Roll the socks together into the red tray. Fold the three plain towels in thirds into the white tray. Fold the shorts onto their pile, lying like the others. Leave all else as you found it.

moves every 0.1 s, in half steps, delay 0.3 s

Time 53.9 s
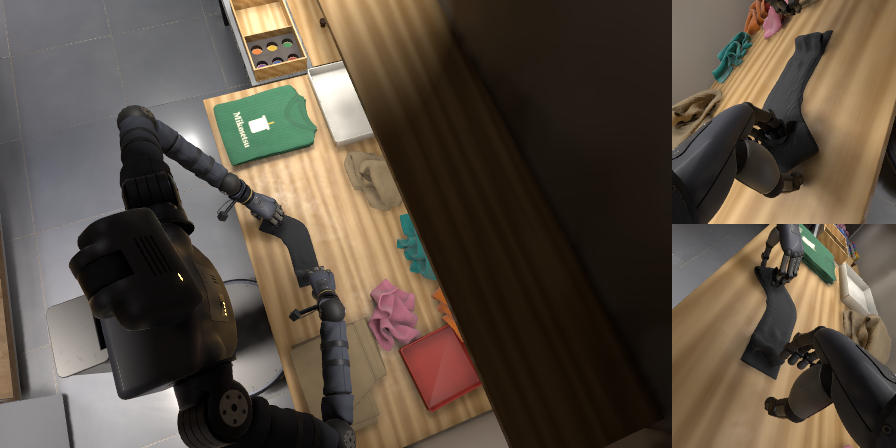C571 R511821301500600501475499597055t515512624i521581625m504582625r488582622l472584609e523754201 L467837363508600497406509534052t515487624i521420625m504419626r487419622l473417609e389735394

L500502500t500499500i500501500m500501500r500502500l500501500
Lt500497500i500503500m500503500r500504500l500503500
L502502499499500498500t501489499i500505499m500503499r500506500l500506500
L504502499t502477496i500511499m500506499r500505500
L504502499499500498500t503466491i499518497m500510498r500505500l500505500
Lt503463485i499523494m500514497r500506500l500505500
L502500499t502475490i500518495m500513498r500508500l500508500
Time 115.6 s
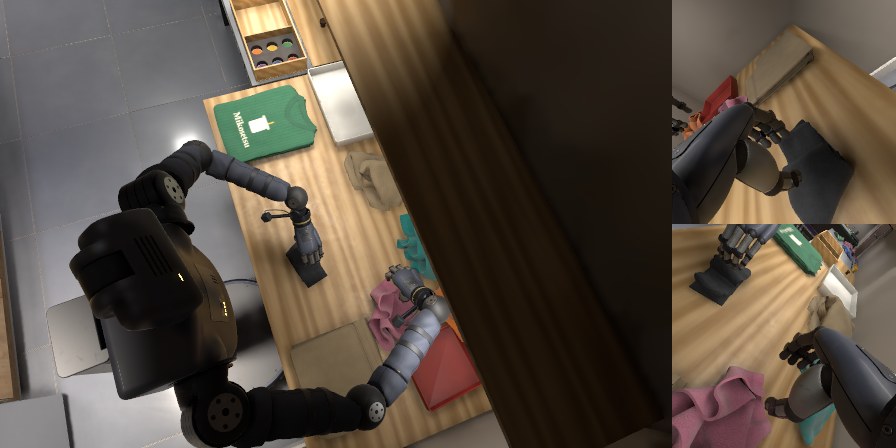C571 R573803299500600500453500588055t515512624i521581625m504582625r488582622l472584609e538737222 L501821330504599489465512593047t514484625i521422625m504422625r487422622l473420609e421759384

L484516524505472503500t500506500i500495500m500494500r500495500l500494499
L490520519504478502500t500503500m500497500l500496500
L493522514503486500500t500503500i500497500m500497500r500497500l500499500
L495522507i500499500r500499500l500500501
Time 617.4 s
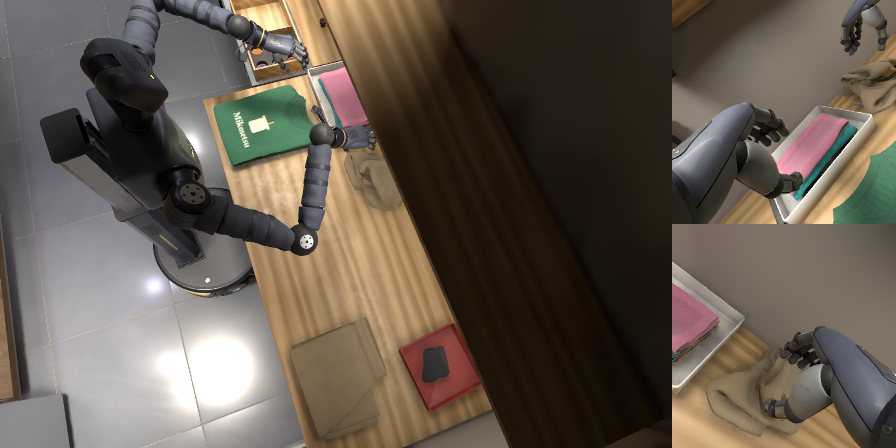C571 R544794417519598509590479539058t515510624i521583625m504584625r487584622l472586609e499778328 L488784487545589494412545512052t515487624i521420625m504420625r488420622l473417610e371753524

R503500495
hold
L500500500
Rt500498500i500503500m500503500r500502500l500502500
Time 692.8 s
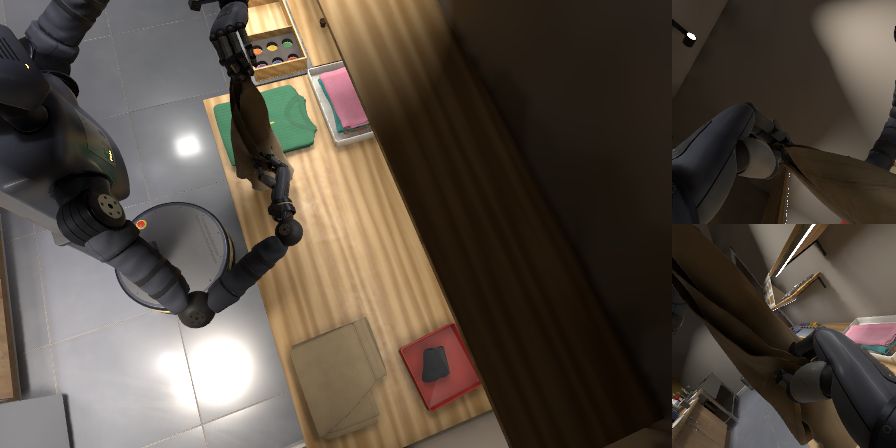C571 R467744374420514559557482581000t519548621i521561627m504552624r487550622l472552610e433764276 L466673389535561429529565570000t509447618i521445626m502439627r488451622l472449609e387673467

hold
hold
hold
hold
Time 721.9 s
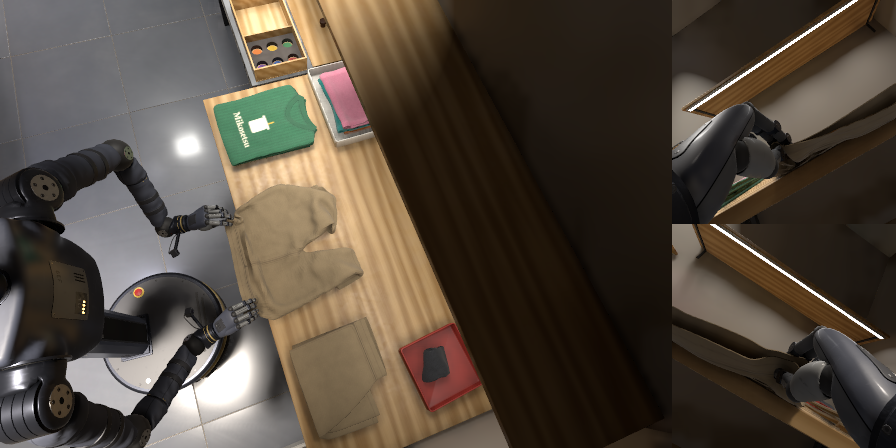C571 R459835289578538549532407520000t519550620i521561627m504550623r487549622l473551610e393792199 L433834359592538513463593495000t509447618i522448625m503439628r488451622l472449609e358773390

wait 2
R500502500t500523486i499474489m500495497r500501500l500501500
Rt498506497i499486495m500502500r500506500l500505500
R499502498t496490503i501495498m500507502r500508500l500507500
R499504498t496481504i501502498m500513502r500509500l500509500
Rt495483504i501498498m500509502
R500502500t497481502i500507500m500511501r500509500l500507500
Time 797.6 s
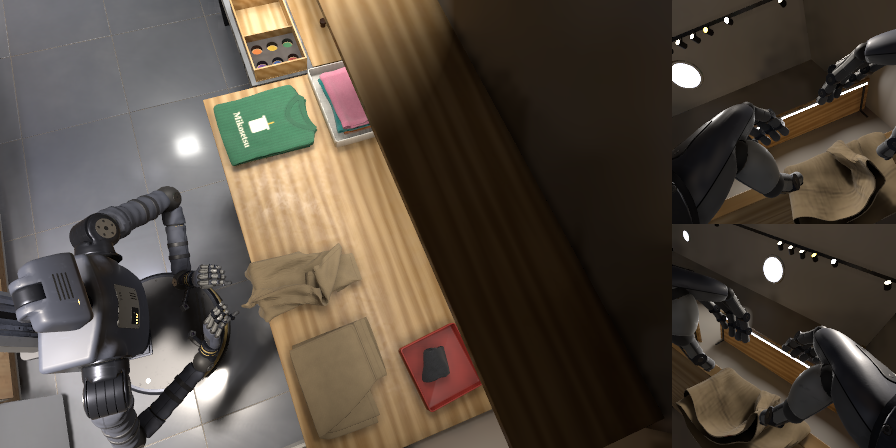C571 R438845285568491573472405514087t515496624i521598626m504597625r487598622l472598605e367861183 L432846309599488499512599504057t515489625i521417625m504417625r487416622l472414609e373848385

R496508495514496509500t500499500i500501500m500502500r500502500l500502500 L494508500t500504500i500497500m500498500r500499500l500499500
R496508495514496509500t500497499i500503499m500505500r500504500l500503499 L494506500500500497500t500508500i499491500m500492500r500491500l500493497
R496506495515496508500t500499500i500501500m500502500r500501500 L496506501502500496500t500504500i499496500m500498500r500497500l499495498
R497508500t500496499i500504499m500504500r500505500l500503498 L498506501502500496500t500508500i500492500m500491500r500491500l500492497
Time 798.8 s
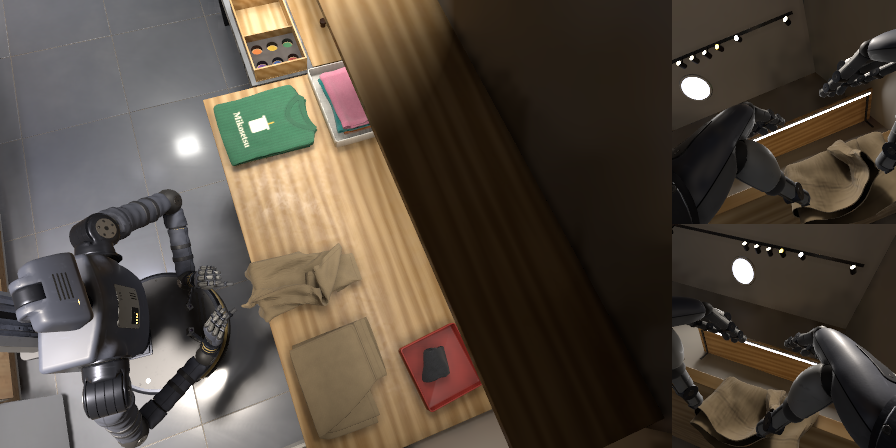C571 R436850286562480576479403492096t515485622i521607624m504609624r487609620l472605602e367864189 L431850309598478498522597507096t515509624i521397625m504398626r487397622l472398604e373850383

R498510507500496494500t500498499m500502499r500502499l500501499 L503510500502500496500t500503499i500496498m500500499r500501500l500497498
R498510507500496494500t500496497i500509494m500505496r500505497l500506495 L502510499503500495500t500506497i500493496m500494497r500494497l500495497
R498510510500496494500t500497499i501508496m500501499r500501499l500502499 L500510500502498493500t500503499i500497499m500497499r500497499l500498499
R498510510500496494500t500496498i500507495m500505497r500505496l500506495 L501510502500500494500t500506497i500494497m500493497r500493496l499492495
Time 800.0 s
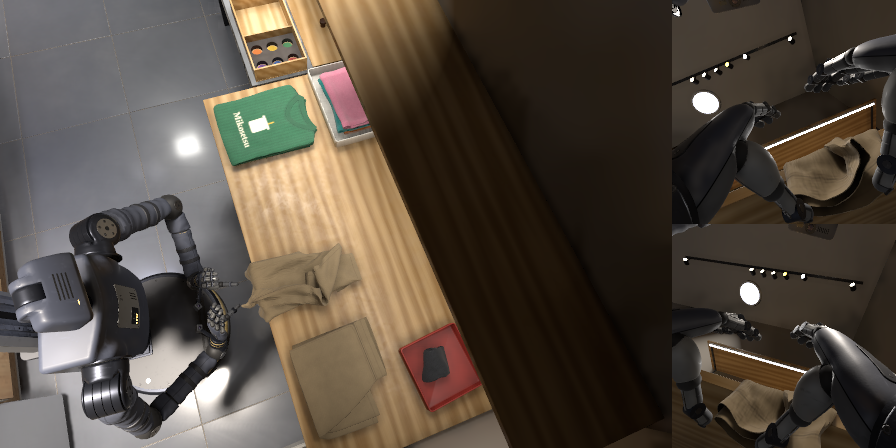C571 R435857291553472580468406488096t514472614i521621614m503622616r487622612l472617593e376867195 L433856310594467497533594512096t514522617i521385618m504384619r487383616l472388597e373853379

R530500516 L529498512500500497500i500499500m500499500r500499499l500499499
R531500518499500498500 L529498512t500501500i500499500r500499500
R531500518 L529500512t500502499m500499499r500499500
R531500518502500499500 L529500512t500501499m500499499
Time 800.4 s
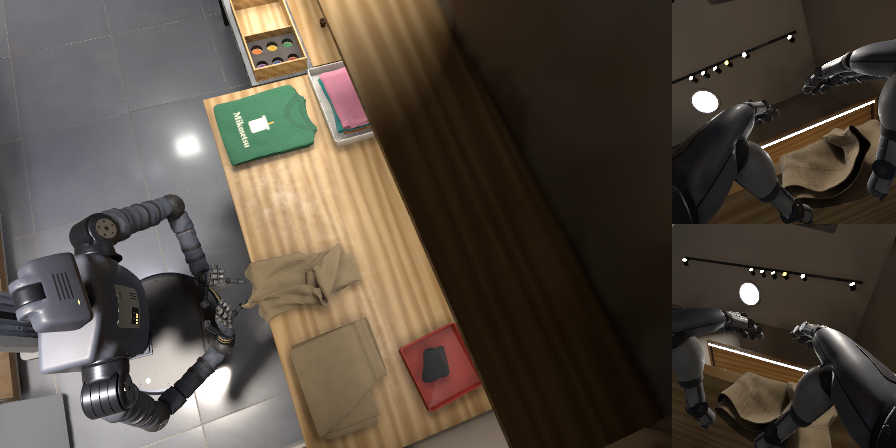C571 R442857295552471580467406487096t515472614i521621614m503622616r487622612l471618591e381869200 L439856312594467497533594512096t515523617i521383617m504383618r487382615l472386595e376852379

R533500516 L529500512502500499500l499498498
R533500516 L530498511t500501500i500499499r500499499
R530500516499500498500 L530498511t500501500
R530500516 L528498510
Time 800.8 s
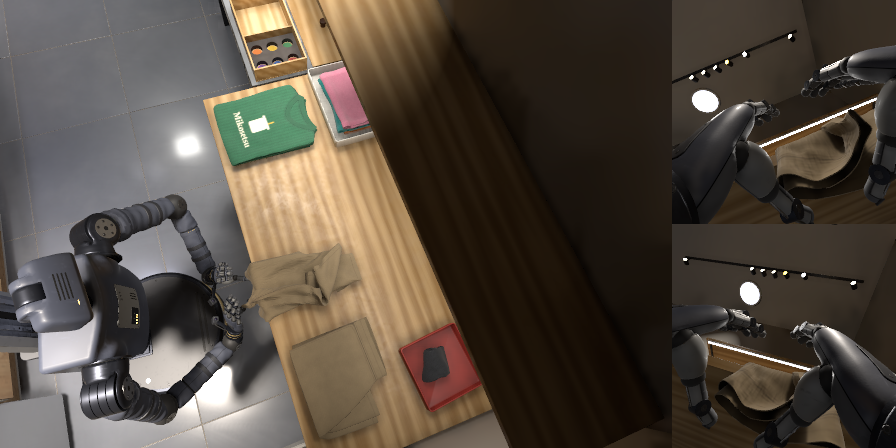C571 R449857299552470580466407487096t515472614i521621614m503622616r487622612l471618591e387869205 L445856315594466497534593512096t515524616i521382617m504381618r487381614l472386595e378851379

R531500518 L528500510
R522500513 L522500507502500499500
R510500505
hold
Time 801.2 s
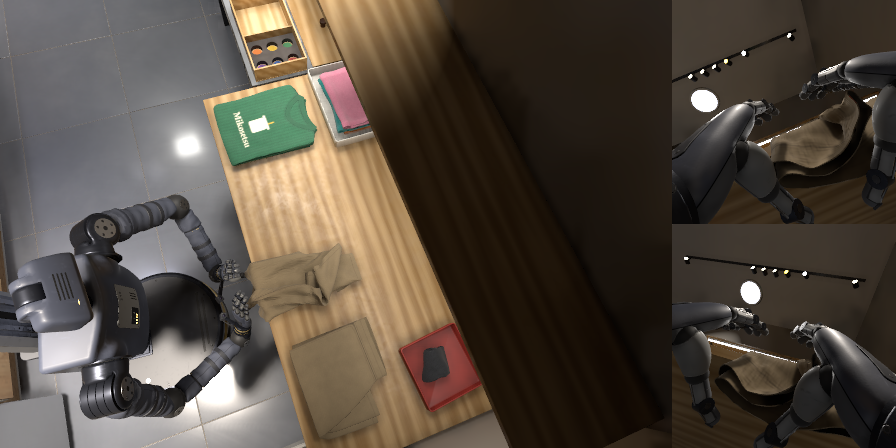C571 R456857303551470580465407487096t515472614i521621614m503622616r487622612l471618591e392869210 L452855317594465497535593512096t515525616i521381616m504381617r487380614l472387596e381850378

L498500501
hold
R500498500t500501500m501499500r500498502l500499502 L500498500t500498502i500502502m500502502r500503502l500499499
R499492498t500507504i500496502m501497501 L499492498498500501500t500495502i500502501m500501500
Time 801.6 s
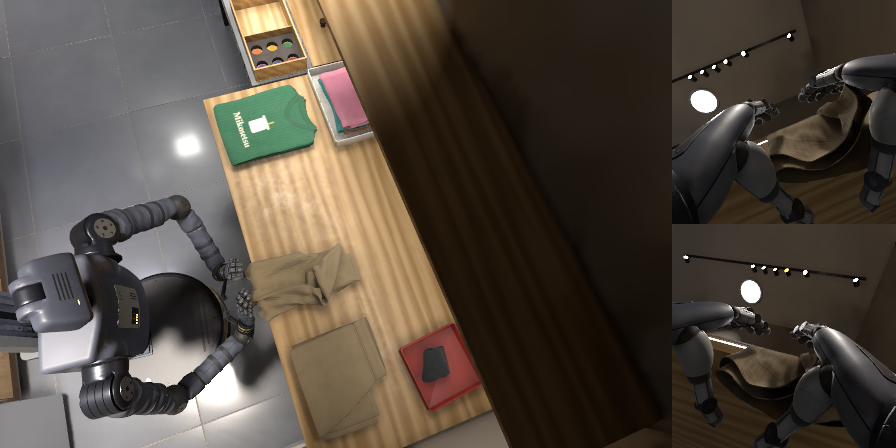C571 R458857304551470580465407487096t515472614i521621614m503622616r487622612l471618591e395869213 L454855318593464497536592513096t515525616i521381616m504381617r487380613l472387596e382850378

R500486497500498500500t500504502i500496503m500496503r500496503l500497502 L497486500t500486505i500507503m500504501r500504503l500501501
R500482497498496501500t500506503i500497502m500498501l500498502 L497484500498500501500t500497501i500504502m500503502
R500480497t501515506i500493503m500496501r500496503l500497502 L497484500t500494502i500505502m500502501r500504503l499502502
R499480498498496501500t500501501i500497502m500497502l500499501 L497484500500500503500t500506498i500500501m500501502
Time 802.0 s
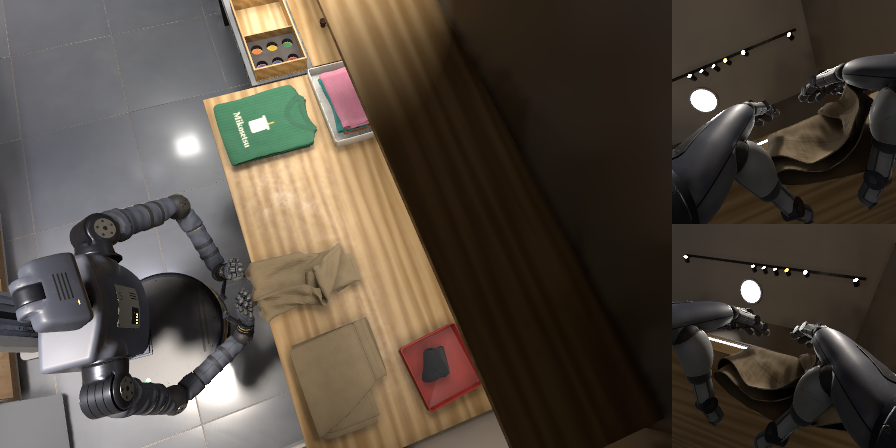C571 R458856304551470580465407487096t515476616i521619615m504620616r487621613l472616593e395869212 L454854318594465497535593512096t515522618i521383618m504383618r487383615l473388597e382849378

R500482497497496503500t500498499i500498502m500497503r500496502l500497502 L496482501t500501501i500501502m500503503r500505503l500504503
R500482497t500496499m500498503 L496482501500500503500t500501501i500501502m500503503
R499482496498498501500t500501500m500499500r500496502l500496503 L497484500t500497502i500505503m500505503r500505503l500505503
R496484495498496501500t500517505i500492503m500495501r500496503l500497502 L496486498498500501500t500494503i500506503m500506503l500503502
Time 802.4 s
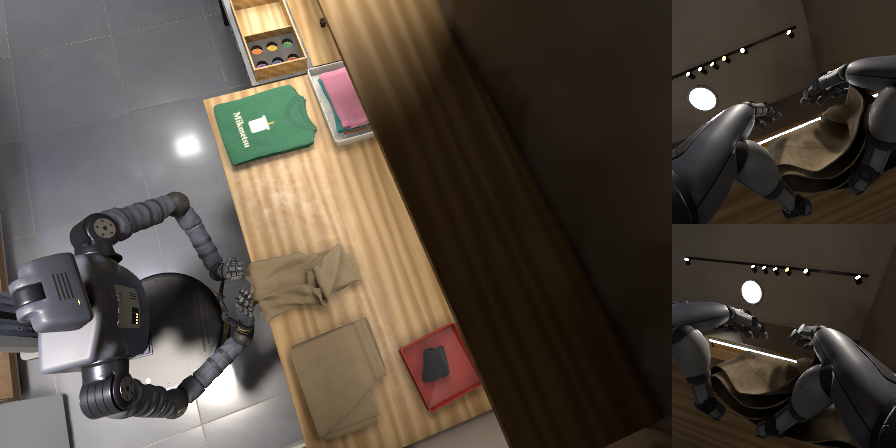C571 R458852303550471582466407487096t515485620i521614618m504616618r487617616l472613596e395869210 L453851318594466497534593512096t515516620i521388620m504385620r487386618l472390598e381848380

R493486495497494503500t500502502i500496503m500495503r500496503l500496503 L493488498498500504500t500490503i500507503m500503501r500505501l500504502
R493488495t500499501m500497503l500498502 L492490497t500475505i500514504m500507501r500506500l500503502
R493488495498496504500t500496500i500498502m500498503r500496502l500497502 L492490497498500501500t500496502i500505502
R493488495498496504500t500503502i500496502m500498501r500496501l500497502 L492488497500500503500t500504499i500501500m500503501r500503500
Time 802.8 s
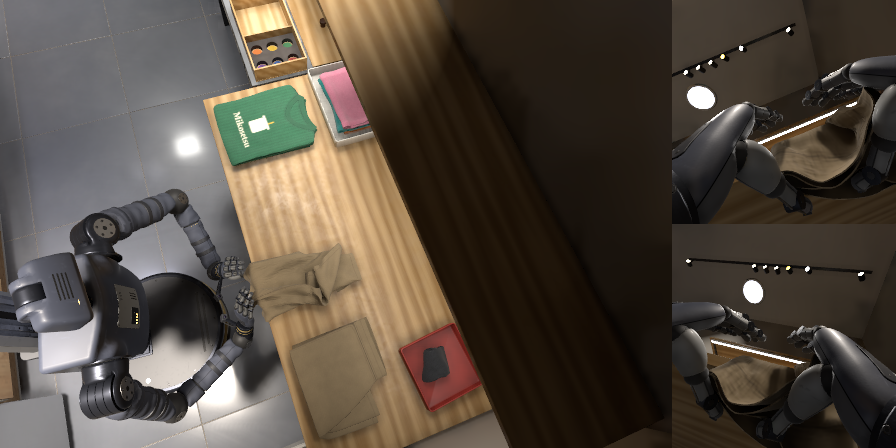C571 R457848303548474584468406488096t515489621i521610621m504612621r487612619l472608599e395868206 L452848318595468497532594511096t515515622i521392623m504392624r487392622l472395602e380847382

R493488495497496503500t500510503i500493503m500497501r500495501l500496503 L492488497498500504500t500503499i500500499m500502500r500505500l500502501
R493486495497496503500t500504502i500496502m500495502r500497500l500498501 L492488497t500486502i500506502m500504501r500505500l500505503
R493486495498494501500t500510503i500494502r500495500l500496502 L492490497500500503500t500496501i500498499m500504500l500502501e501494507
R493490495498494501500t500524504i500487503m500491501r500495500l500497502 L490492498500500503500t500500499i500497498m500505500r500503500l500504502e501494507
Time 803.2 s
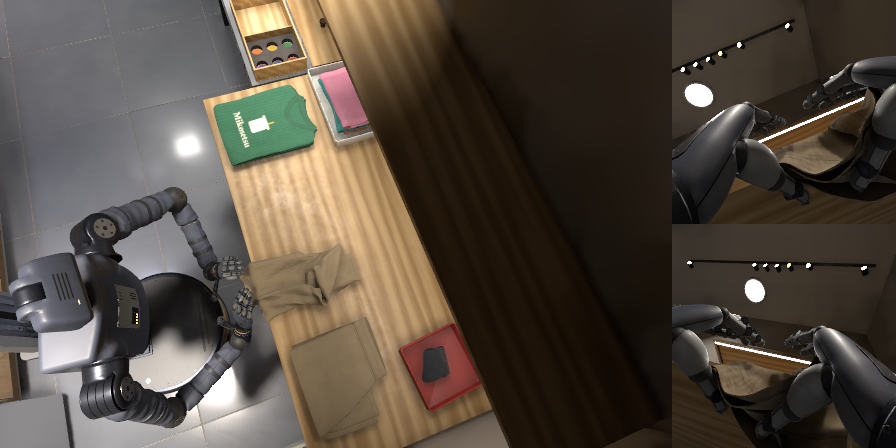C571 R456846302546476586471405489096t515485622i521608623m504610624r488607621l472605602e395867203 L451846317595470498530595511094t515507625i521399626m504397625r487398621l472398603e379846384

R492490497497496503500t499502500i500498500m500495500r500497500l499500500 L490492498498500504500t500504498i500499498m500505500r500505500l500501501
R490492495497496503500m500497500 L492494497t500499499i500502499m500505500r500504500l500502501
R490492495498496504500t500498500i500505499r500497500l500499501 L490494495500500503500t500497500i500505500m499505500r500505500l501504502
R492492497498496504500t500498499i501506498m500497500r500498500l500503499 L490494495500500503500t500496500i500506500m499505500l500505502
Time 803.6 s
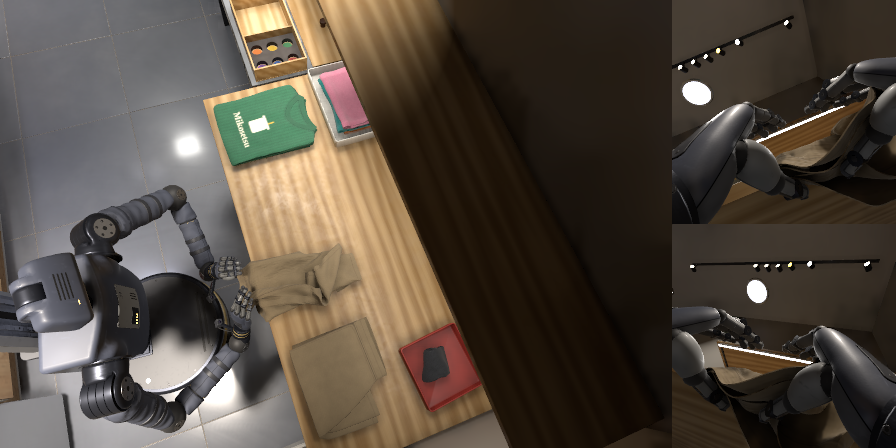C571 R454843301543479588473404490078t516504627i521594628m504601626r488601621l473599605e395866200 L449844317596473498527596510085t515502625i521402626m505402625r487404621l472402606e379845385

R490492495498496501500t500502499i501504498m500496500r500496500l500498501 L490494498498500504500t499495500i500506500m500505500r500505500
R490494495498496501500t500499499m500496500l500497501 L490496498i500505500m500505500r500504500l500503501
R490492495497494503500t500502499i500498498m500496499r500496500l500498501 L490496495498500501500t500496500i500506500m500505500r500505500l500506501
R492494497498494504500t500508501i500503499m500498500r500498500l500498501 L490496495498500504500t500496500i500506500m500505500r500504500
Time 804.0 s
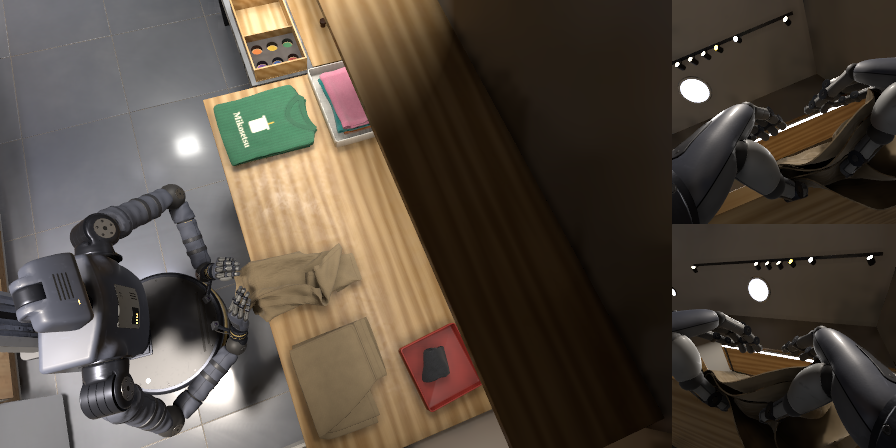C571 R452842300541482590476403491084t515498626i521596627m504599626r488598621l472600605e395866197 L447842316597475498525596509076t515499625i521408625m504409625r487409621l472407608e377845386

R493494495498496504500t500521501i500495501m500495500r500498500l500498501 L492498497t500491500i500505500m500505500r500505500l500506500
R493496495498496504500t500502500i500499499m500497500r500497500l500502499e505492485 L490498498500500503500t500496500i500505500m500505500r500504500l500504500
R493496495497496503500t500498499i500494499m500496500r500496500l500498501 L490498495500500503500t500493500i500505500m500505500r500505500l500505500
R493494498497496503500t500500499i500502499l500496502 L490500495498500504500t500496500i500505500m500505500r500505500l500504500
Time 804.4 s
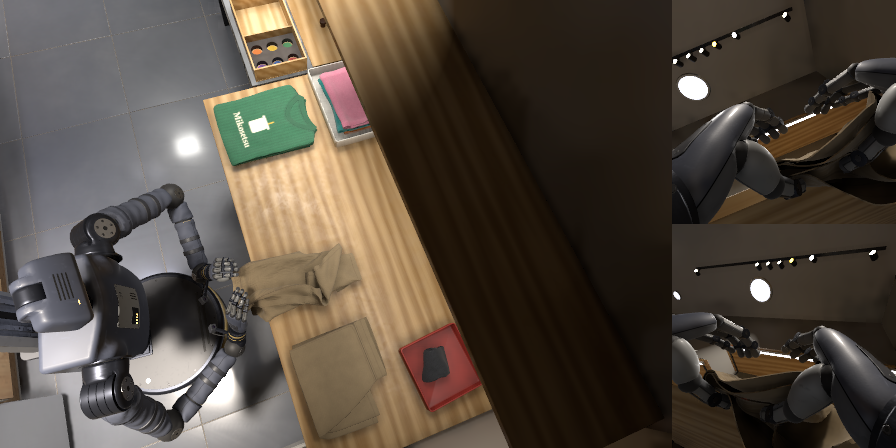C571 R450841299538484591478403492078t515503625i521596626m504595625r488594621l472597606e395864194 L445842315598478499522597508064t515494625i521415625m504415625r488415621l472414609e376845387

R493494498497496505500t501518499i500496501m500494500r500497500l500493503 L492500497t500492500i500505500m500505500r500505500l500505500
R492496497497494505500t500501500i500498499m500497500r500497500l500497501 L490498498498500501500t500496500i500505500m500505500r500505500l500504500
R493496495i500494499m500497500r500497500l500496501 L492498497500500503500t500496500i500505500m500505500r500505500l500505500
R497498497500498503500l500498500 L495500497500500503500t500496500i500505500m500505500r500504500
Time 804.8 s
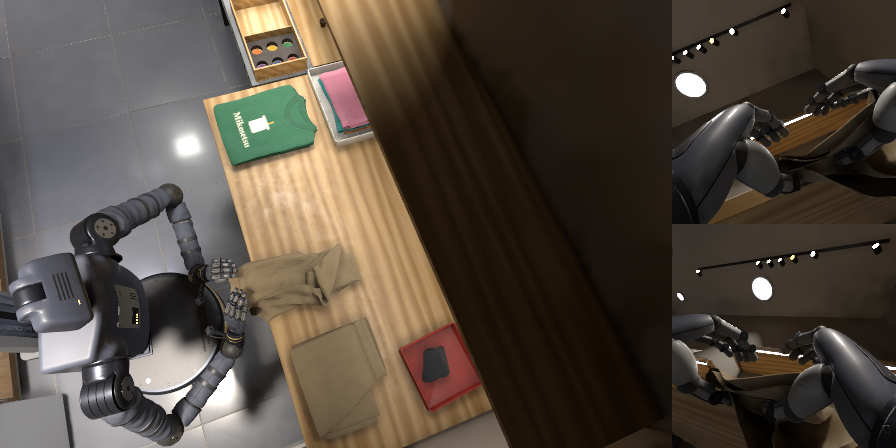C571 R449840298535487593481402493069t515508625i521593626m504590625r488591621l472594607e396863191 L443842314598480499520598507051t515487625i521421625m504421625r488421621l472420609e375845387

R497500500t499497500i500499500m500498500r500498500l500499500 L497502500500500503500t500495500i500505500m500505500r500505500l500505500
R497500500t500503500i500499500m500499500r500495500l499498499 L497504500498500501500t500495500i500504500m500505500r500504500
R497500500t500513499i500494500m500497500 L499504498498500501500t500495500i500505500m500505500r500505500l500505500
R499500498498500501500t500503500i500498500m500498500r500496500l499498499 L499502498t500495500i500504500m500504500r500504500l500504500
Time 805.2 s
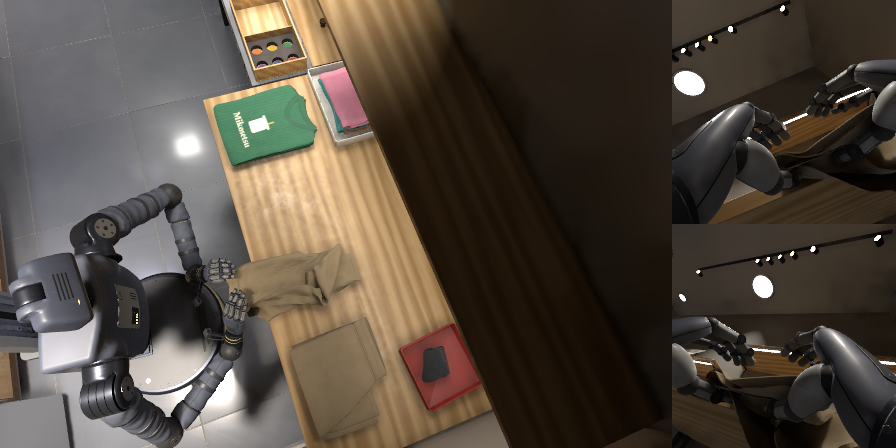C571 R448839298533489594484401494064t515507625i521587626m504586625r488587621l473586610e396862189 L442842314598482499518598507039t515482625i521428625m504428625r488427621l472425609e374846387

R499500498t501515498i500490499m500493499r500495500l500496500 L500502500500500503500t500494500i500505500m500505500r500505500l500505500
R499500498t500495500i500500499m500499500r500501500l500502500 L498504501t499494500i500504500m500504500r500504500l500504500
R497502500i500501500r500501500l500502500 L498504501500500503500t499494500i500505500m500505500r500505500l500505500
R497502500498500501500t499490500i500503500 Lt500494500i500504500m500504500r500504500l500504500
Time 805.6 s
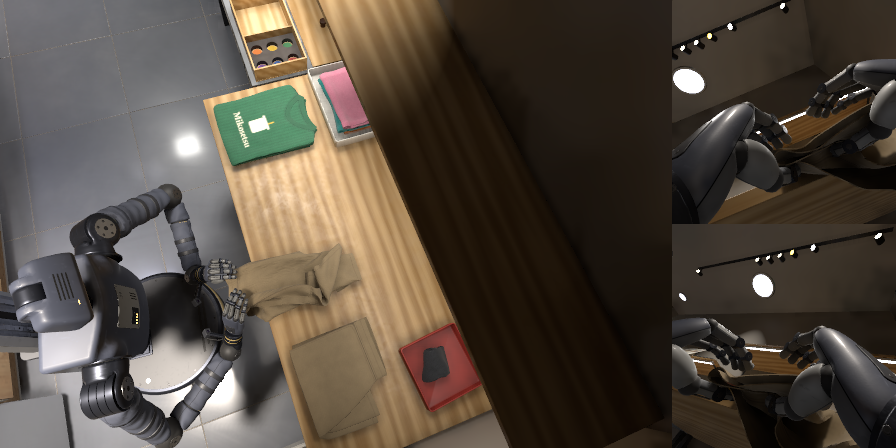C571 R447839298533490594485401495054t515514625i521583626m504584625r488582621l472584609e395862188 L441842314599483499517598506028t516477625i521433625m504433625r488433621l472431609e374846387

R497500500500500503500i500499500m500499500l500499500 L499502498498500501500t500494500i500505500m500505500r500505500l500505500
R499500498t500501500 L499504498498500501500t500493499i500504500m500504500r500504500l501504500
R499502498i500499500m499500500r500497500l500497500 Lt501489497i500505499m500503499r500506500l501506500
R499502498498500501500t501512500i500495500m500498500r500494500l500495500 L500502500500500503500t503474490i499513495m500507497r500506500l500506500
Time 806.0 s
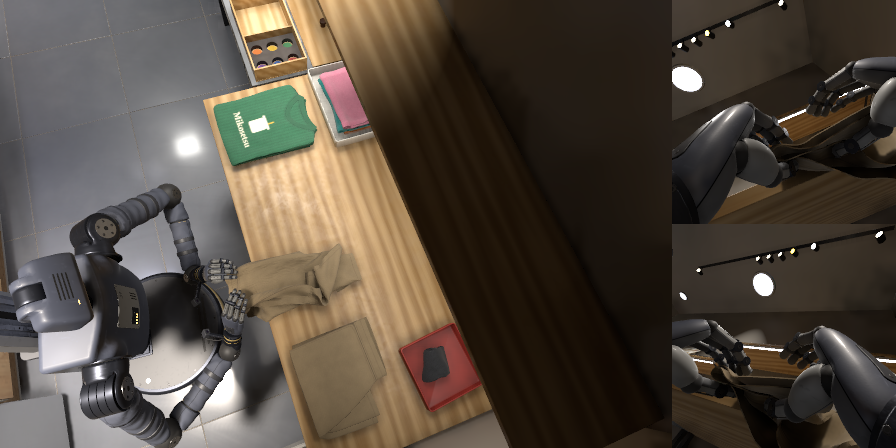C571 R447840297533490594486401495058t515510624i521582625m504583625r488582621l473585609e395862188 L441843314599485499515599506016t515470625i521439625m504439625r488439621l472437609e373846387

Rt500502500i500499500m500499500r500498500l500499500 L499502498t505463481i499520491m501511495
R499500498t500511499i500494500m500496500r500495500l500496500 Lt505464479i499520490
Rt500497500i500502500m499500500r500503500l500503500 Lt505464479i500521490m501510495r500502500l500502500
Rt500497500m500501500 Li499522490
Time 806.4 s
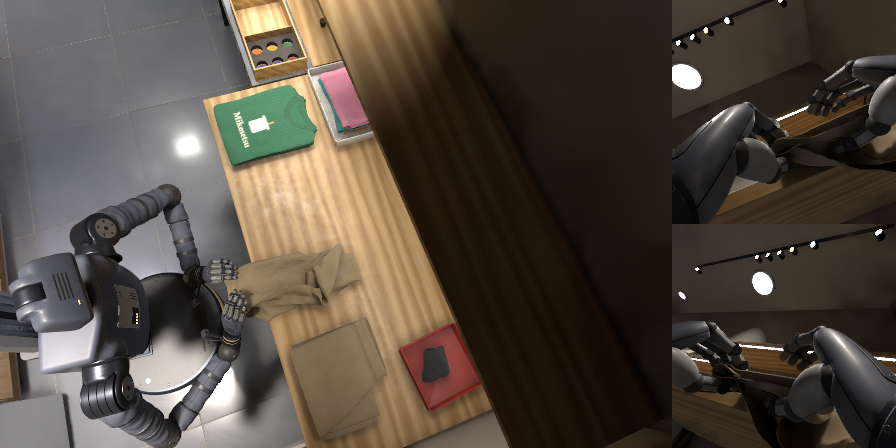C571 R446840297534491594487401495049t515515624i521579625m504581625r488578621l473580609e394862187 L441844314599486499514599505002t516461623i520443625m504444624r488446622l472444609e373846387

Rt500494500l500503500 Lm500511495r500502500
Rt500498500 L498500501t505465479i501523489l500501500
Lt505464479i501524489
Lr500501500
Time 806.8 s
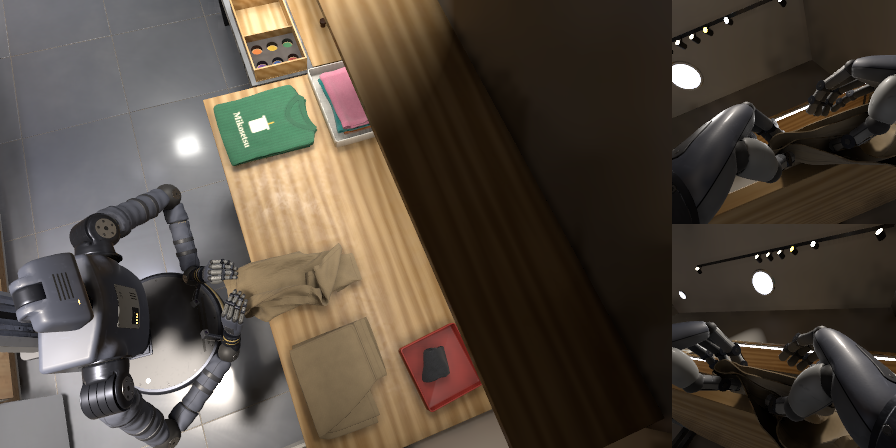C571 R446840297534491594487401495051t515514624i521580625m504580625r488580621l473583609e394862187 L441844313599486499514599505000t515459623i519442625m505445624r488448622l472446609e373847387

Rt500499500i500502500m500501500r500502500l500502500 Lm500511495l500501500
R496500495502502499500t500498500m500502500 Lr500501500
R492502488502506499500t500499500 Li499525489m500512495
R490502482502508499500t500497500i500503500m500504500r500503500l500503500 Lr500501500
R491502481503508497500t500499500i500501500m500501500r500501500l500501500 Ll501501500
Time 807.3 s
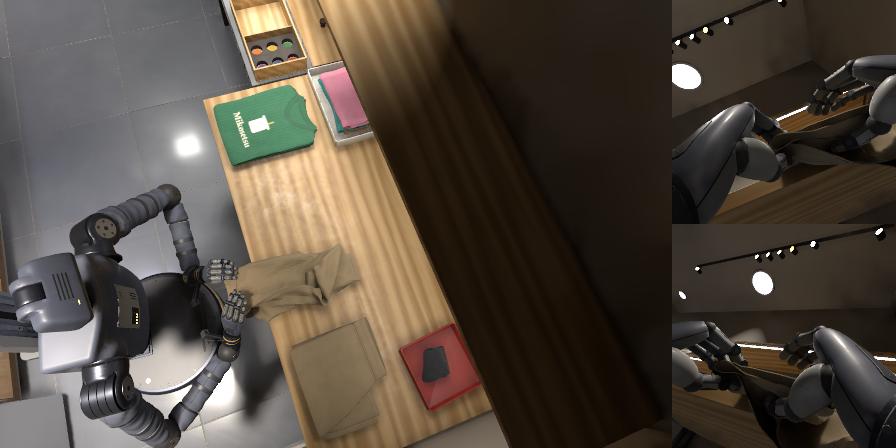C571 R446840297534491594487401495054t515512624i521581625m504581625r488582621l473584609e394862187 L441844314599486499514599505000t517459623i521442625m504445625r487449622l472447609e373846387

R491502481503506497500t500495500i500505500m500504500r500505500l500502500 Lt505463478i500525488m501511494r500502500
R490502482503506497500t500499500i500501500m500501500r500501500
R490502482503508497500t500495500i500505500m500505500r500505500l500505499 Ll500501500
R490504482503508497500t500499500i500501500m500501500r500501500l500501500
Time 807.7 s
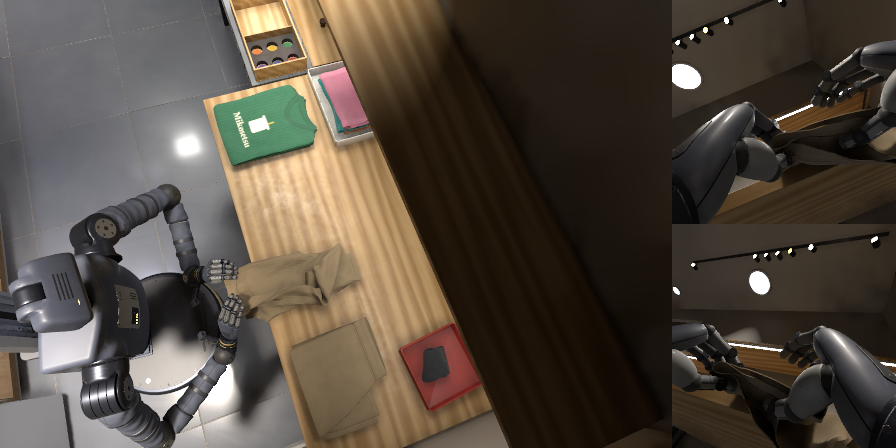C571 R445840293539489592485401494058t515510624i521584625m504584625r488584621l473586609e390862186 L441844314599486499514599505000t516459623i520443626m503446625r487450622l472448609e373846387

R490502482503508497500t500494500i500506500m500506500r500506500l500505498
R491502481500508497500t500499500i500501500m500501500r500501500l500501500
R490502482502508499500t500494500i500506500m500506500r500506500l500505498
R490504482503508497500t500499500i500501500m500501500r500501500l499502499
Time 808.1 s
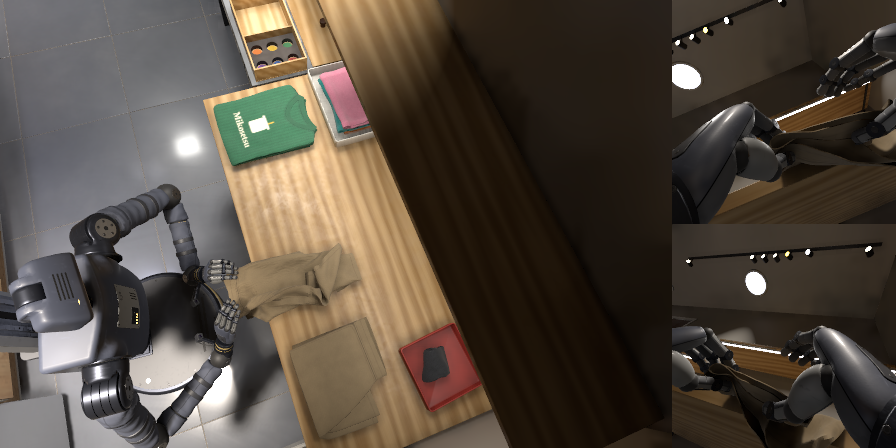C571 R443841289543486589483402493066t515506624i521588625m504588625r488588621l473590609e385862184 L441844314599486499514599505000t516459623i520443626m503446625r487451622l473449609e373846387

R492506488505508496500t500493500i500507500m500507500r500507500l499506498
R496510495503508497500t500498500i500501500m500501500r500501500l500502499
R499514498503508497500t500493500i500507500m500507500r500507500l500506498
R500516500503508497500t500498500i500502500m500502500r500502500l500502499
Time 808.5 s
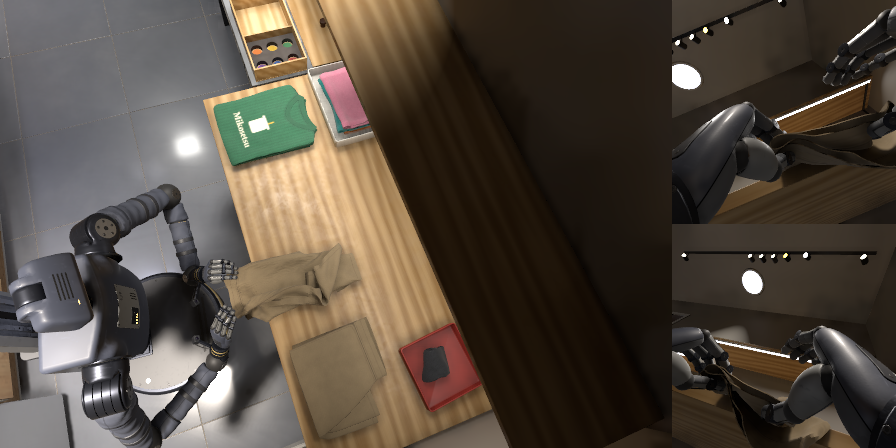C571 R441842285548484586480402493075t515502624i521592625m504592625r488593621l472593608e380861182 L441844314599486499514599505000t516459623i520443626m503446625r487451622l473449609e373846387

R500516500505508496500t500493500i500504501m500507500r500507500l500505498
R499516498505510496500t500498500i500502500m500502500r500502500l500502499
R497514500503510497500t500494499i500506499m500507500r500507500l499507497
R497514500503508497500t500498500i500502500m500503500r500502500l499503498
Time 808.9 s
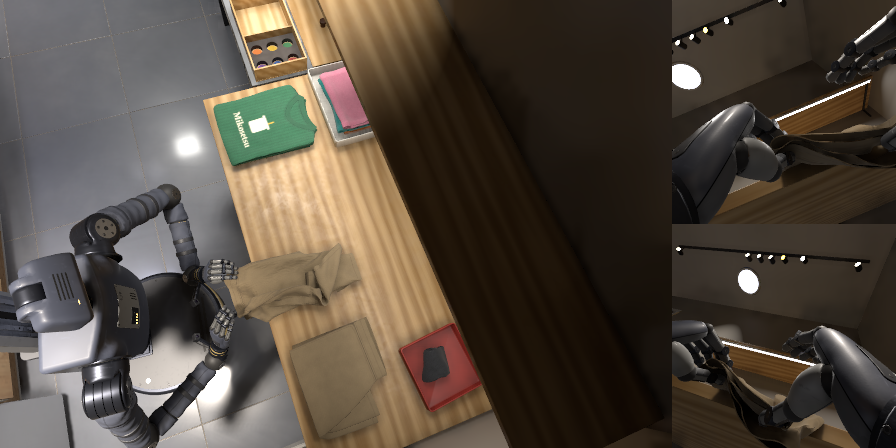C571 R441844285553481583478403491087t515496625i521598625m504598625r488599622l473597606e377863185 L441844314599486499514599505000t516459623i520443626m503446625r487451622l473449609e373846387

R500514500503508497500t500494498i500508497m500507499r500506499l500506497
R500514500503510497500t500498499i500503499m500501499r500501500l500501499
R499514498505510496500t500494497i500507497m500506498r500507497l500506496
R497516500505508496500t500497498i500502499m500500501r500500501l500502499
